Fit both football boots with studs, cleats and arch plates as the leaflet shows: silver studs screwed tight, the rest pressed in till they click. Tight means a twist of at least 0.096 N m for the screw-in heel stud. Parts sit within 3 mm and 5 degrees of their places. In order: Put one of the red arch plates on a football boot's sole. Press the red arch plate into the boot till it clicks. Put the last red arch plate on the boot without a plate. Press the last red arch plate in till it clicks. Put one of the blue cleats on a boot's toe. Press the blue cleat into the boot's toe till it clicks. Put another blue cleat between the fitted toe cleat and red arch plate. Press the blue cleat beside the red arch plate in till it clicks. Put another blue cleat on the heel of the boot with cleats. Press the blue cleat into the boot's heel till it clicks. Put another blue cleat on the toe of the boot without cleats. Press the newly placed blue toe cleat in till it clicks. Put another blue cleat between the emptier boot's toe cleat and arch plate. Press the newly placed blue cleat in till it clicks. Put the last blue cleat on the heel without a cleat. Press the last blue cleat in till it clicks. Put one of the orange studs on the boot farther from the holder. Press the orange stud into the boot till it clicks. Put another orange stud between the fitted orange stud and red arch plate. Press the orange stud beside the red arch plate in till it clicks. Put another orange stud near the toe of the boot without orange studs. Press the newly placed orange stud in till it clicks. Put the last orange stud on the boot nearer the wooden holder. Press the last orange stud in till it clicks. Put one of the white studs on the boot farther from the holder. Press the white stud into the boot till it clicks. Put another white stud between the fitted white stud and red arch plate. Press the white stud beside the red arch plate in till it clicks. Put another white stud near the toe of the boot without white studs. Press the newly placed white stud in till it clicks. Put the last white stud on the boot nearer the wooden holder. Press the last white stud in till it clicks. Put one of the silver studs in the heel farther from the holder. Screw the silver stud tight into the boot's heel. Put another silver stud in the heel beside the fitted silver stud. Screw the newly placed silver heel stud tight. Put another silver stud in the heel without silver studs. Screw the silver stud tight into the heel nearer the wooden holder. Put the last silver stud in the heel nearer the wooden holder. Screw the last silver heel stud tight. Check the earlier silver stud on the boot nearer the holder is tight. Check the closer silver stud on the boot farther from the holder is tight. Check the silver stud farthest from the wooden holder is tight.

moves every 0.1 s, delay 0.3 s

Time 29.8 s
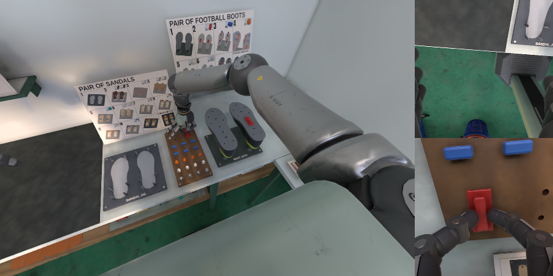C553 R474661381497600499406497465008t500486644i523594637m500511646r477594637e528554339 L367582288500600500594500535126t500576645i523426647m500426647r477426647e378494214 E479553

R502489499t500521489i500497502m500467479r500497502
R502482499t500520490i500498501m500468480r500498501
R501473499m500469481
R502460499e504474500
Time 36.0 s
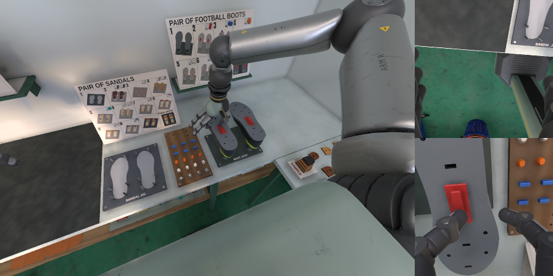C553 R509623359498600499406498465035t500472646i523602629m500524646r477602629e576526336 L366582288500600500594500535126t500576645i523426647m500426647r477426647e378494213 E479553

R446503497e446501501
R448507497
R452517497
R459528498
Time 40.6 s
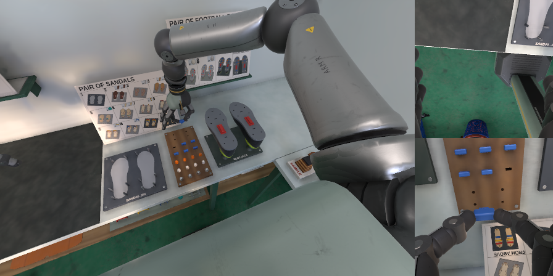C553 R477621368497600499406497465018t500482644i523581644m500518646r477581644e544527339 L367582288500600500594500535126t500576645i523426647m500426647r477426647e379494214 E479553

R549499526
R549500526
R549500526
R548499526
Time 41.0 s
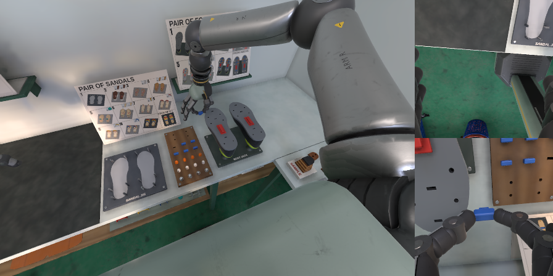C553 R497620379497600499406497465018t500482644i523578645m500518646r477578645e558525339 L367582288500600500594500535126t500576645i523426647m500426647r477426647e378494213 E479553

R548499526e514501498
R547500525e509502499
R541503521501500499500e506505500
R534507517e504511502
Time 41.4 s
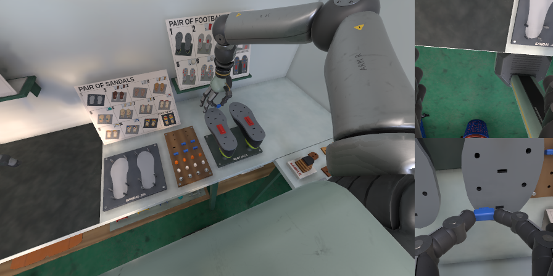C553 R518620391497600498406497465018t500482644i523578645m500518646r477578645e568526338 L367582288500600500594500535126t500576645i523426647m500426647r477426647e378494213 E479553

R522510512e502514503
R511512506
R505507501
hold
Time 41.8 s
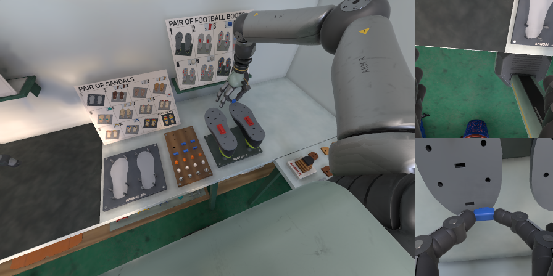C553 R536622401497600499406497465018t500482644i523578645m500518646r477578645e573528338 L367582288500600500594500535126t500576645i523426647m500426647r477426647e378494213 E479553

hold
hold
hold
hold
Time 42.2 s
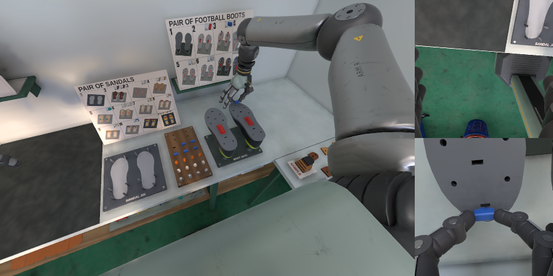C553 R540626402498600499406498465018t500482644i523578645m500518646r477578645e574531338 L367582287500600500594500535126t500576645i523426647m500426647r477426647e378494213 E479553

R500500499
R499500499
hold
hold
hold
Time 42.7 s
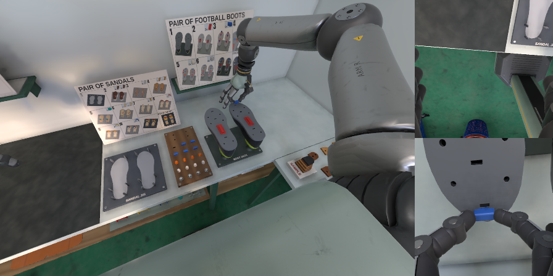C553 R539626402498600499406498466018t500482644i523578645m500518646r477578645e573531339 L367582287500600500594500535126t500576645i523426647m500426647r477426647e378494213 E479553

R501502499
R501505499500500501500
R501506499
R501505499
R500504499
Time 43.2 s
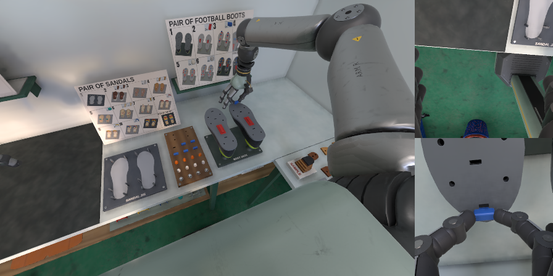C553 R539627402498600499406497465018t500482644i523578645m500518646r477578645e573532339 L367582288500600500594500535126t500576645i523426647m500426647r477426647e378494213 E479553

R500503498
R500502498
R501500499
hold
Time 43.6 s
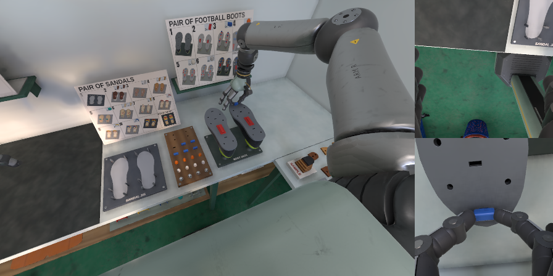C553 R539629402497600499406497466018t500482644i523578645m500518646r477578645e573533339 L367582287500600500594500535126t500576645i523426647m500426647r477426647e378494213 E479553

hold
Rt500512496m500481493
Rt500504499m500493498
Rt500499500m500501500
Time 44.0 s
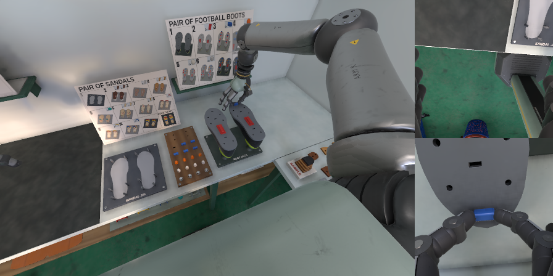C553 R539629402497600499406497466018t500482644i523578645m500518646r477578645e573534339 L367582288500600500594500535126t500576645i523426647m500426647r477426647e378494213 E479553

hold
Rt500499500
Rm500500499
Rt500496500i500503499m500503500r500503499
Rt500495500
hold
Ri500511494r500511494
Ri500514492r500514492
R500494498i500514492r500514492
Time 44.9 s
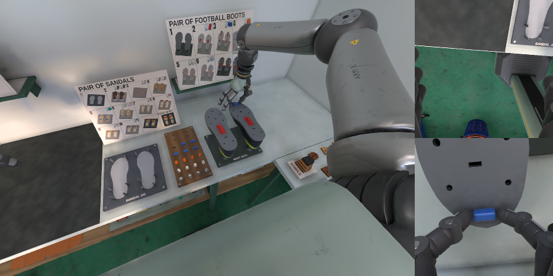C553 R539629402497600499406497466027t500477645i523580644m500522646r477580644e573534339 L367582288500600500594500535126t500576645i523426647m500426647r477426647e378494213 E479553

R498489498i500512492m500501500r500512492
R491489495t500499500i500509493r500509493
R484492492m500501501
R486496493
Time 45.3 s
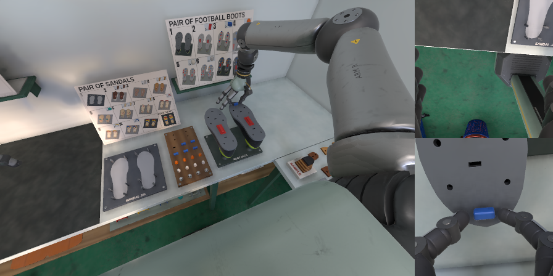C553 R539629402497600499406497466030t500475645i523593637m500523646r477593637e574533339 L367582287500600500594500535126t500576645i523426647m500426647r477426647e378494213 E479553

R491500496i500502498r500502498
R496505498
R499509499
R501511498i500502498r500502498
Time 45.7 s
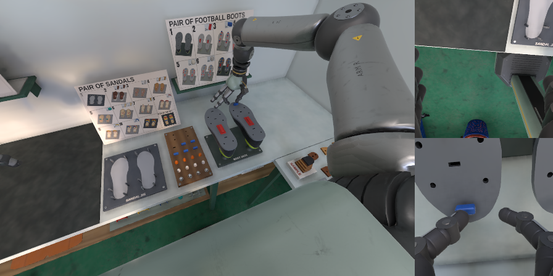C553 R534626400497600499406497466032t500475645i523601630m500524647r477601630e573532339 L367582288500600500594500535126t500576645i523426647m500426647r477426647e378494214 E479553

R501515498t500499501
Ri500503497r500503497
R500514498
Rt500498503
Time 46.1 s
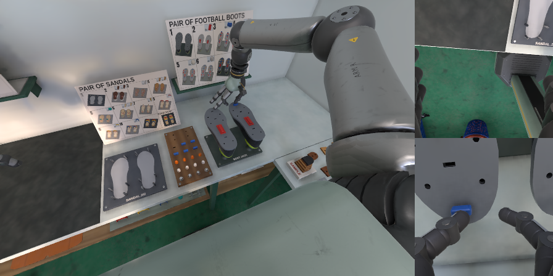C553 R533627401498600500406498466031t500475643i523600631m500524647r477600631e571533340 L366582288500600500594500535126t500576645i523426647m500426647r477426647e378495214 E479553

hold
R501512498
R501505499t500498503
R500496498t500498503
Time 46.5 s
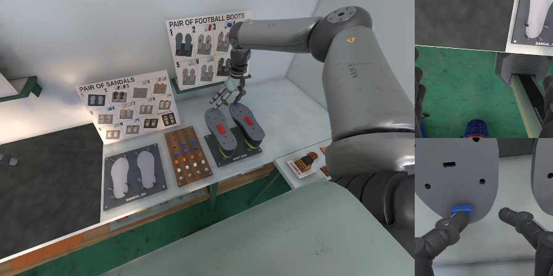C553 R533627401499600501406499466031t500475643i523600631m500524647r477600631e570533341 L366582288500600500594500535126t500576645i523426647m500426647r477426647e378495215 E479553

R491488492
R480481485t500500501
R469483477t500501499e492489499
R459490472e486491500
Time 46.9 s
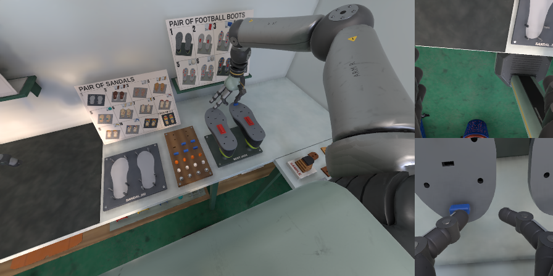C553 R532626400499600499406499466032t500474646i523600631m500524647r477600631e571532340 L366582288500600500594500535126t500576645i523426647m500426647r477426647e378494214 E479553

R456497471
R455500472
R456501472t500500499
R457499472
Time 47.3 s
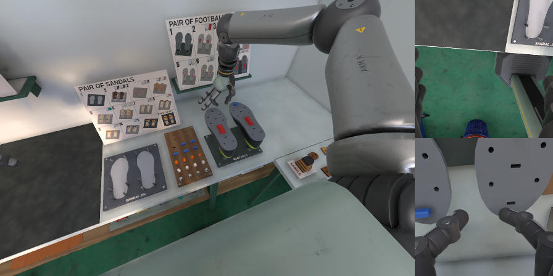C553 R517620390497600500406497465032t500474646i523600631m500524647r477600631e569528339 L367582288500600500594500535126t500576645i523426647m500426647r477426647e378494214 E479553

R457500471
R457502471
R458507472e468503500
R460515473
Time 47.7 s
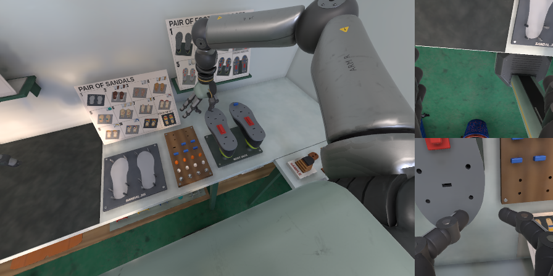C553 R497620378497600499406497466032t500474645i523600631m500524647r477600631e560528340 L367582287500600500594500535126t500576645i523426647m500426647r477426647e378494213 E479553

R467526478
R474537482
R484544488
R492546493
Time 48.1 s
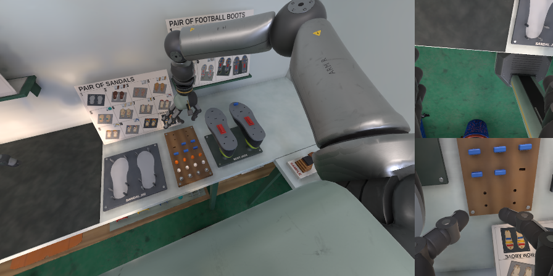C553 R480624368498600500406498466032t500474645i523600631m500524647r477600631e547529340 L367582288500600500594500535126t500576645i523426647m500426647r477426647e378494214 E479553

R497543497
R500536499e491521500
R502526499
R502517499
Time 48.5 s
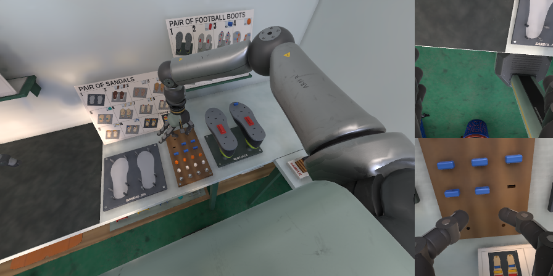C553 R472645362498600499406498465032t500474645i523600631m500524647r477600631e538541341 L367582288500600500594500535126t500576645i523426647m500426647r477426647e379494214 E479553

R501509499
R501502500
hold
hold
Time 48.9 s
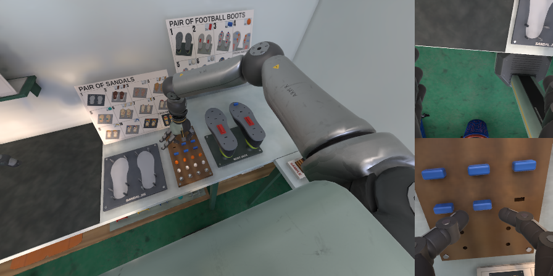C553 R472656362498600499406497465032t500474645i523600631m500524647r477600631e536549341 L367582287500600500594500535126t500576645i523426647m500426647r477426647e378494213 E479553

hold
hold
R502499499
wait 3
R501505500
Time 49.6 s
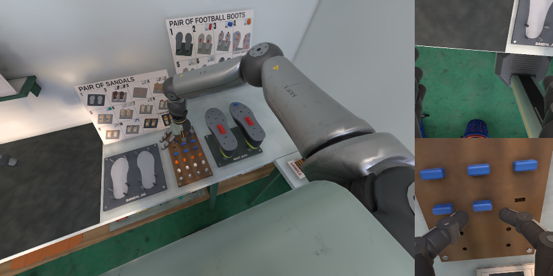C553 R472656362497600499406497465032t500474645i523600631m500524647r477600631e536549341 L367582288500600500594500535126t500576645i523426647m500426647r477426647e378494214 E479553

R501510500
R502512499
R501509499
hold
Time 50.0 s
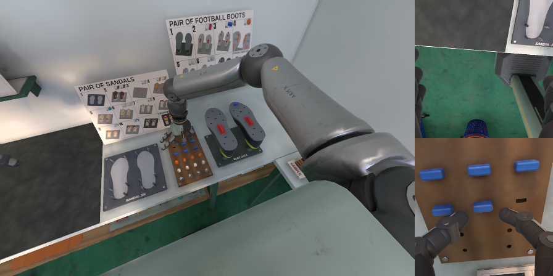C553 R472658363497600499406497465032t500474645i523600631m500524647r477600631e536550341 L367582288500600500594500535126t500576645i523426647m500426647r477426647e378494214 E479553

hold
hold
R502500500t500503500i500502498m500496500r500502498
Rt500505500m500494500
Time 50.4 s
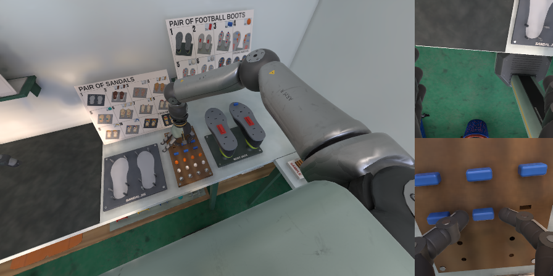C553 R472661362497600499406497465032t500474645i523600631m500524647r477600631e535552341 L367582288500600500594500535126t500576645i523426647m500426647r477426647e378494213 E479553

hold
R501499499t500505500m500495500
Rt500504500
Rt500503499m500493498
Rt500510496i500500499m500482492r500500499
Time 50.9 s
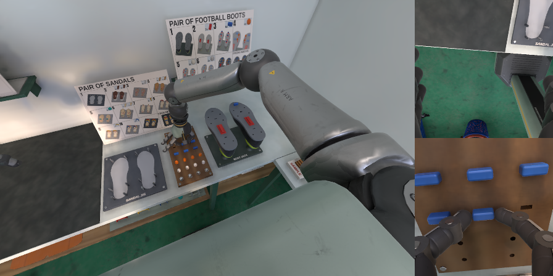C553 R472661363497600499406497465023t500478645i523600632m500519647r477600632e535552341 L367582288500600500594500535126t500576645i523426647m500426647r477426647e378494213 E479553

Rt500516493i500497503m500474487r500497503
R501494499t500514494i500494505m500478490r500494505
R501485499t500514495i500494504r500494504
R501472500i500494504m500478491r500494504
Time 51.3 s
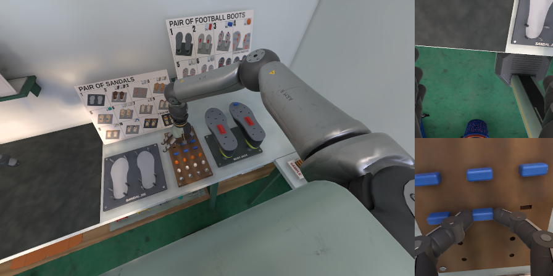C553 R472661363497600499406497465020t500480645i523599632m500517647r477599632e535552341 L367582288500600500594500535126t500576645i523426647m500426647r477426647e378494214 E479553

R501459499t500514495i500496503r500496503
R504451500i500494504r500494504e506470499
R507448501499500500500e508467498
R514450504i500498501r500498501
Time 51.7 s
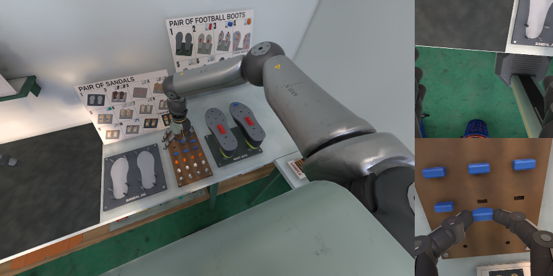C553 R472652362497600500406497465018t500480644i523591639m500516646r477591639e537549341 L367582287500600500594500535126t500576645i523426647m500426647r477426647e378494213 E479553

R523454508i500499500m500479491r500499500
R534463512t500513495i500499501r500499501
R543473516i500497502r500497502
R549484518
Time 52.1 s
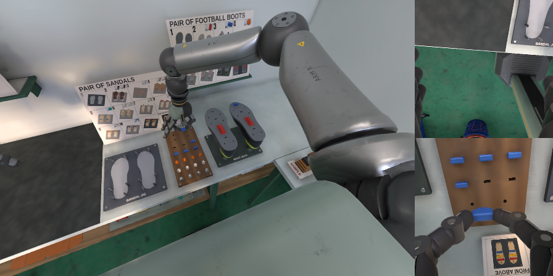C553 R476631364497600499406497465018t500480644i523586641m500516646r477586641e543535341 L367582288500600500594500535126t500576645i523426647m500426647r477426647e379494214 E479553

R551493519i500501499m500480491r500501499e535494497
R552498519i500501499r500501499e533497496
R552499519e532499495
R552500519i500498501r500498501
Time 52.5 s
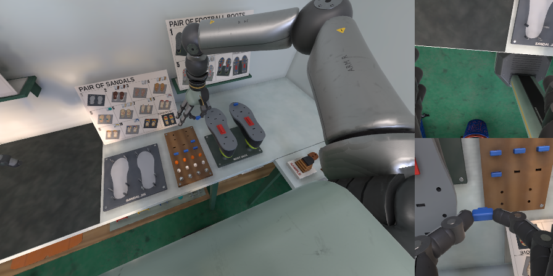C553 R492621370497600499406497465018t500480644i523585643m500516646r477585643e558528340 L367582288500600500594500535126t500576645i523426647m500426647r477426647e378495214 E479553

R551499519
R551499518i500497502r500497502
R551500519501500499500
R547502517e518501494
